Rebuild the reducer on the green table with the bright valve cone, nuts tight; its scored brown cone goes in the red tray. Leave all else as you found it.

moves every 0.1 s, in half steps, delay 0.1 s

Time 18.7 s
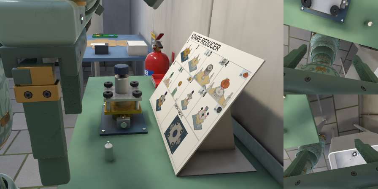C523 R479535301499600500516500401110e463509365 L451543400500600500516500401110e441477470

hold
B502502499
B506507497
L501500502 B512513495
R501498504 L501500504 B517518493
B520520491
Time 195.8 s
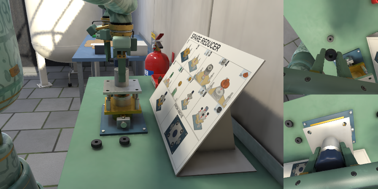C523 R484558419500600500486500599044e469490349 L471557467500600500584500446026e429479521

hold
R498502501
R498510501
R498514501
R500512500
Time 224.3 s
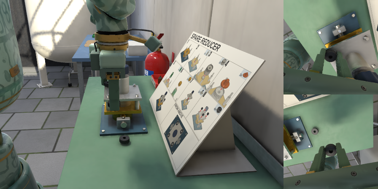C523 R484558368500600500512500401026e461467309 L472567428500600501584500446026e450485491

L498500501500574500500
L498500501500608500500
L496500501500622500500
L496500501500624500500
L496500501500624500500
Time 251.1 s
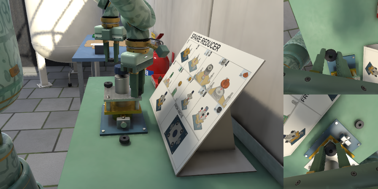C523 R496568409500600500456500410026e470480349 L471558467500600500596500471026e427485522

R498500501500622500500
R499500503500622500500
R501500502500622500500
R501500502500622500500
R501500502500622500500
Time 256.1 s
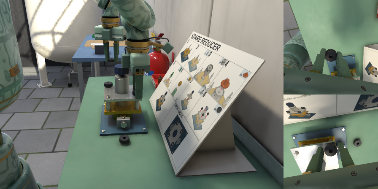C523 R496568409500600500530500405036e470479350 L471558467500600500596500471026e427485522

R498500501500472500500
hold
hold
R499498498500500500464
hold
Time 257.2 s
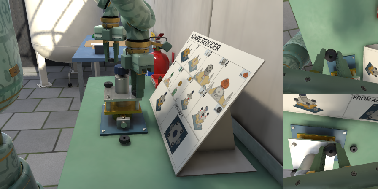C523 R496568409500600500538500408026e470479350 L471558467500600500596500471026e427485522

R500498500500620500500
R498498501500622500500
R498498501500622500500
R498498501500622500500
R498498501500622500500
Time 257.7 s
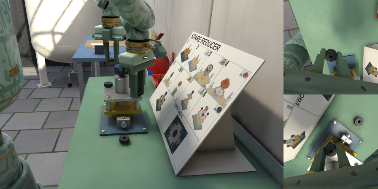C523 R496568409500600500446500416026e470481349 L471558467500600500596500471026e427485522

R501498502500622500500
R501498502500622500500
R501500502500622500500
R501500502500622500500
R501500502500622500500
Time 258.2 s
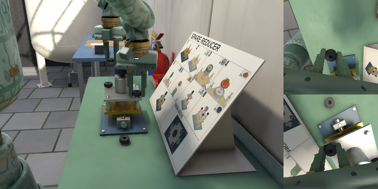C523 R496568409500600500402500520026e470483348 L471557467500600500596500471026e427485522

R501500502500622500500
R503500501500622500500
R503500501500622500500
R503500501499622498500
R502500499499622498500
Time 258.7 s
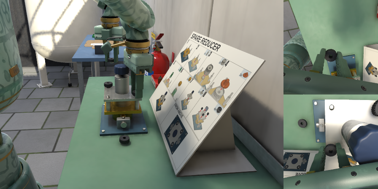C523 R496568409500600500472500596026e470485347 L470557467500600500596500471026e427485522

R502500499499622498500
R502500499499622498500
R502500499499622498500
R501500497500622500500
R501500497500622500500
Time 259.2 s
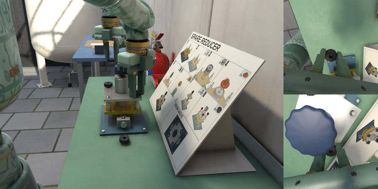C523 R496568410500600500572500569026e470489346 L471558467500600500596500471026e427485522

R501500497500622500500
R499500498500622500500
R499500498498614501510
R499500498498574501500
R497500499500520500500
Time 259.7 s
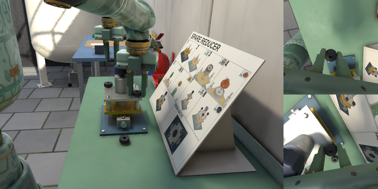C523 R496568409500600500595500469036e469493345 L471558467500600500596500471026e427485522

R497500499502456499500
R498500501500406500500
R500498500500382500500
R500498500500378500500
R500498500500378500500
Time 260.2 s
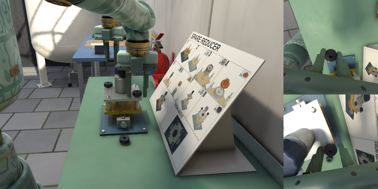C523 R496568409500600500599500511036e469492345 L471558467500600500596500471026e427485522

R498500501500378500500
R500498500500378500500
R497498499500380500500
R500498500500378500500
R500500500501378502500
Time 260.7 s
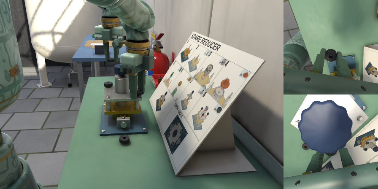C523 R496568409500600500536500593036e470487346 L471558467500600500596500471026e427485522

R500498500501378502500
R498498501500378500500
R498498501500378500500
R499500498500378500500
R500498500500380500500
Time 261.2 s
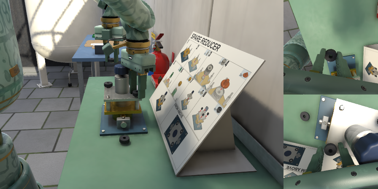C523 R496568409500600500434500575036e470484348 L471558467500600500596500471026e427485522

R500498500500378500500
R498498501500378500500
R500500500501378502500
R500500500501378502500
R500498500500380500500
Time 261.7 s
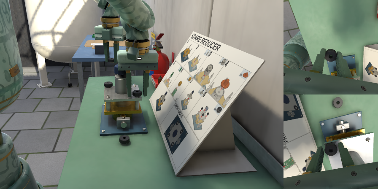C523 R496568409500600500403500476036e470482349 L471558467500600500596500471026e427485522

R498498501500380500500
R497498499500378500500
R499500498500378500500
R499500498500378500500
R500498500500378500500
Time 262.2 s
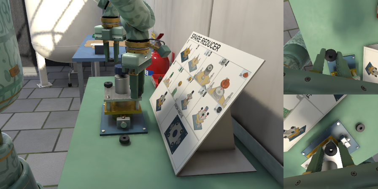C523 R496568409500600500466500406036e470480350 L471558467500600500596500471026e427485522

R500498500500386500500
R500498500500426500500
hold
hold
hold
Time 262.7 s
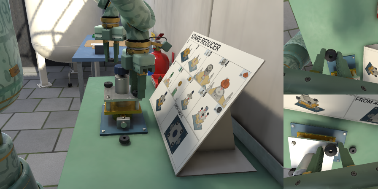C523 R496568409500600500551500414036e470479350 L471558467500600500596500471026e427485522

R498500501500500500464
hold
hold
hold
R497500499500528500500
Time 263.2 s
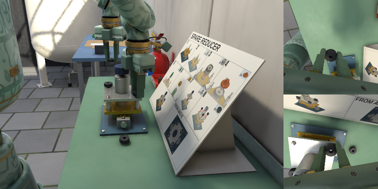C523 R496568409500600500551500414026e470479350 L471558467500600500596500471026e427485522

R497500499500574500500
R497500499500610500500
R498500501500624500500
R498500501500626500500
R498500501500626500500
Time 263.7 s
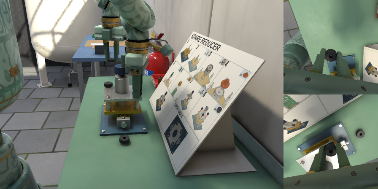C523 R496568409500600500474500403026e470480350 L471558467500600500596500471026e427485522

R498500501500624500500
R498500501500624500500
R499500503500626500500
R499500503500626500500
R501500502500624500500
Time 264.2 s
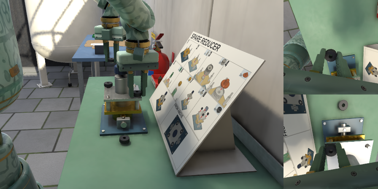C523 R496568409500600500404500470026e470482349 L471557467500600500596500471026e427485522

R501500502500624500500
R501500502500626500500
R501498502500626500500
R503498501499626498500
R503498501499626498500
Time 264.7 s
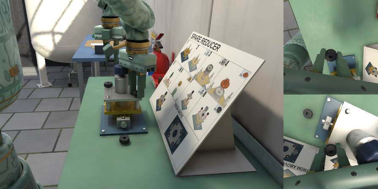C523 R496568409499600500440500580026e470484348 L471558467500600500596500471026e427485522

R503500501499626498500
R500500500499626498500
R497500499500626500500
R498500501500630500500
R500500500500628500500
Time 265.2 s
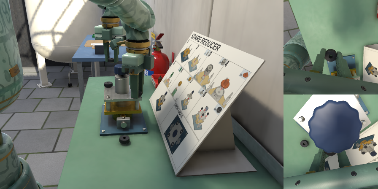C523 R496568409500600500546500589026e470487347 L471558467500600500596500471026e427485522

R500500500499628498500
R500500500499628498500
R498500501500626500500
R500500500500602500500
R500500500500554500500
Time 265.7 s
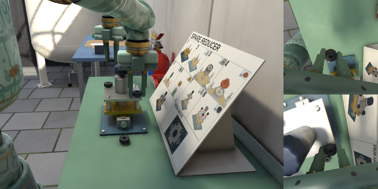C523 R496568409500600500600500499026e469491345 L471558467500600500596500471026e427485522

hold
hold
hold
R499500498500502500510
hold
hold
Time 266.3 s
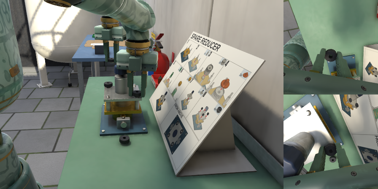C523 R496568409500600500599500486025e469492345 L471558467500600500596500471026e427485522

hold
R498484501500494500500
R497456499500480500500
R494444485500458500500
R486456461500432500500
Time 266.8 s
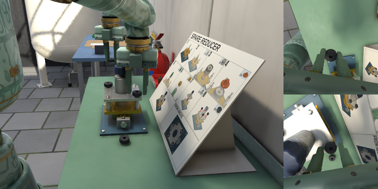C523 R496564409500600500600500491035e469490344 L471558467500600500596500471026e427485522

R483482447500412500500
R485510452501402502500
R488528462501400502500 L509496484
R488534466498398501500 L525492459
R489534466500398500500 L544486428
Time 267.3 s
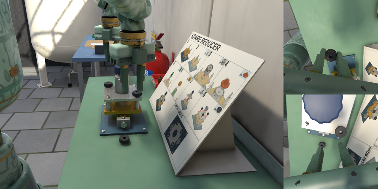C523 R493562399500600500578500562035e469484333 L471557466500600500596500471026e428485521

R489534466500398500500 L555482407
R489534464500398500500 L562478396
R488534466500398500500 L564478396
R490534467500398500500 L560482401
R490534467500398500500 L551492413
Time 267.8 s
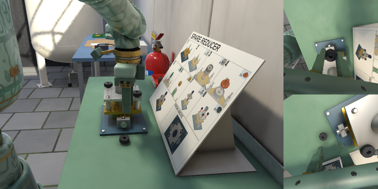C523 R490571390500600500498500600035e469485328 L485553443499600501596501471026e445483501

R488538468500414500500 L537508437
R490548472498442501500e498512494 L519532470
R491542482498468501500 L505536492
R495522493
L499504503
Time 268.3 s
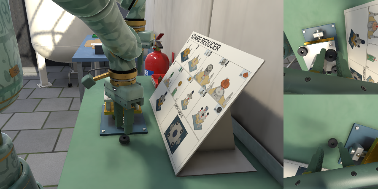C523 R487581383500600500439500579035e468487325 L493556430500600501596501471026e451487486

hold
R500498500
R500510506500488500500 L500510500
R500532513500466500500 L500528500
R500546513500462500500 L498536501
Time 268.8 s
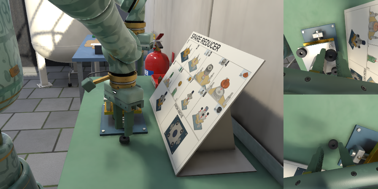C523 R487583383500600500435500576035e468488325 L494558430500600500596500471026e451487486

R500544506 L498532501
R501528502502494499500 L499520498
R498512501 L499514498
R498502501500500500464 L497510499
L498510501498498501500
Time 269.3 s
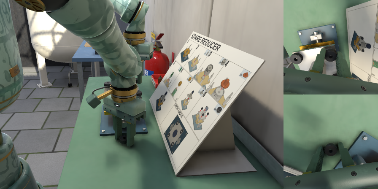C523 R488592384500600500423500563035e468494329 L494566430500600500596500471026e451492485

L498510501
hold
hold
hold
hold
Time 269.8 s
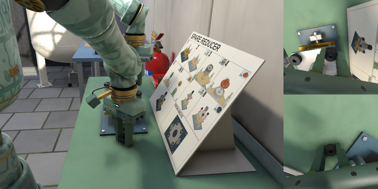C523 R487592385500600500423500564025e468494330 L494567430500600500596500472025e451493485

R499472498500488500500 L497504499500548500500
R498444494500472500500 L497504499502598499500
R497428486500446500500 L498504501500622500500
R494430477500422500500 L498504501500622500500
R493442475501406502500 L496504501500622500500
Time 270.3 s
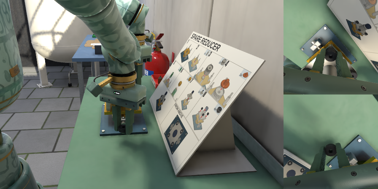C523 R487581383501600500408500540025e468486326 L494567430500600500559500419025e450495485

R494458477499402503500 L496504501500622500500
R494466479498400501500 L496504501500624500500
R494468479500398500500 L496504501502624499500
R494468479501396502500e491478476 L497504503502624499500
R494468479499396503500 L497504503502622499500
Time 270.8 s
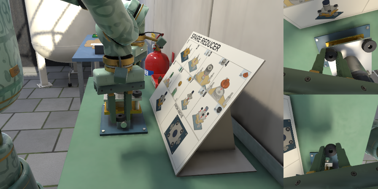C523 R486571376500600501412500453025e467474320 L494567430500600500456500410025e449500486

R492468479498398501500 L497504503502622499500
R492468479500398500500e488482474 L497504503502624499500e496514500
R495468481500396500500e488484473 L498504505502624499500e499508498
R494468479500396500500e487482477 L498504505502622499500e495520498
R492468479498398501500e488486473 L498504505502622499500
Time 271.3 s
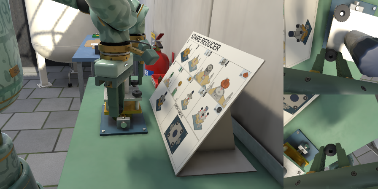C523 R485563371500600501475501403025e464469314 L494567430500600499401500487025e448503486

R496470482498406501500 L500504504502624499500
R496482489498440501500 L500504504502624499500
R499494496500476500500 L500504504502622499500
R500498500 L500504504502622499500
L500504504501624497500
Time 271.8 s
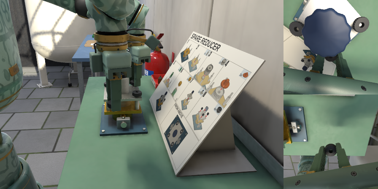C523 R484558368500600500538500407025e461466309 L494567430500600500452500588025e446508484

L500504504501624497500
L501504504500622500500
L501504502500622500500
L501504502502624499500
L499504503502624499500
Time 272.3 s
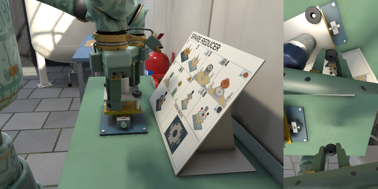C523 R484558368500600500538500407025e461466309 L494567430500600499555500583025e445511484

L499504503500616500510
L499504503500574500500
L499504503502530499500
L500500500
L500498500500492500500
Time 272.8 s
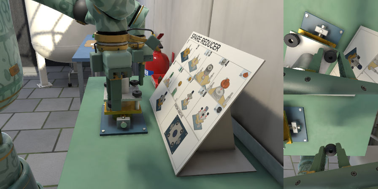C523 R484558368500600500538500407025e461466309 L494568430500600500595500531035e444513483

L500498500500452500500
L500498500500408500500
L500500500500384500500
L498498501500378500500
L498498501499378498500
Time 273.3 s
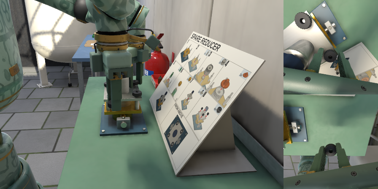C523 R484558368500600500538500407025e461466309 L494568430500600500565500576035e445511483

L498498501499378498500
L498498501500378500500
L499498498500378500500
L500498500500380500500
L500500500500380500500
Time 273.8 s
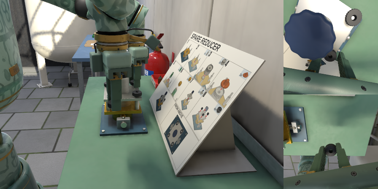C523 R484558368500600500538500407025e461466309 L494567430501600500452500588035e446508485

L498498501500378500500
L498498501498378501500
L498498501498378501500
L500498500500378500500
L500498500500378500500
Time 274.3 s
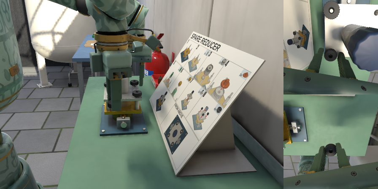C523 R484558368500600500538500407025e461466309 L494567430500600500400500498035e447505485

L500498500500380500500
L498498501500380500500
L497498499500378500500
L497500499498378501500
L500498500498378501500
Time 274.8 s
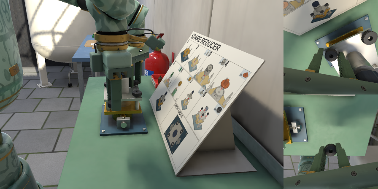C523 R484558368500600500538500407025e461466309 L494567430500600501455500411035e448501485

L500498500500378500500
L500498500500378500500
L500498500500380500500
L498498501500380500500
L498498501500378500500
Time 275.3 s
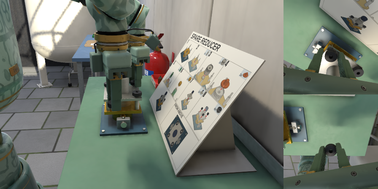C523 R484558368500600500538500407025e461466309 L494567430500600500550500413035e450497485

L497498499499386498500
L500498500499428498500
L498500501498472501500
hold
L500498500500500500500
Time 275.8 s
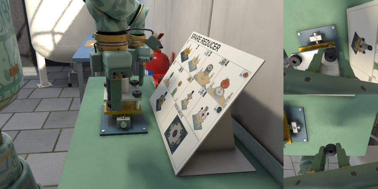C523 R484558368500600500538500407025e461466309 L494567430500600500596500472035e450493485

hold
L499498498500500500465
hold
hold
hold
L498500501500508500500
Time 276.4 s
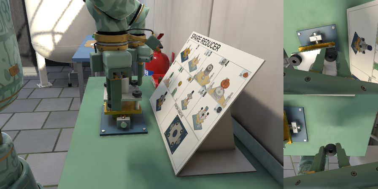C523 R484558368500600500538500407025e461466309 L494567430500600500596500472026e450493485

L498500501500548500500
L498500501500594500500
L498500501500616500500
L498500501500620500500
L496500501500622500500
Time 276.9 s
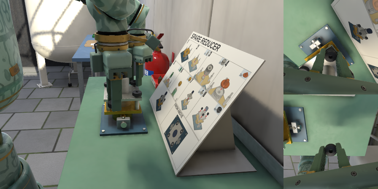C523 R484558368500600500538500407025e461466309 L494567430500600500567500426026e450496485

L496500501500622500500
L496500501500622500500
L497500503500622500500
L497500503502622499500
L497500503502622499500
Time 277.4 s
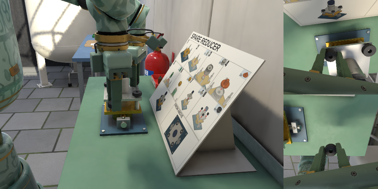C523 R484558368500600500538500407025e461466309 L494567430500600500465500406026e449501485

L498500505500622500500
L498500505500622500500
L498500507502620499500
L498500507502620499500
L498500507502622499500
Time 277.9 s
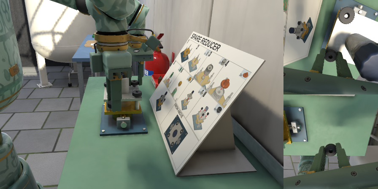C523 R484558367500600500538500407025e461466309 L494567429500600500401500488026e447505485

L498500507502622499500
L500500506502622499500
L500500506501622497500
L500500506499622498500
L500500506500620500500
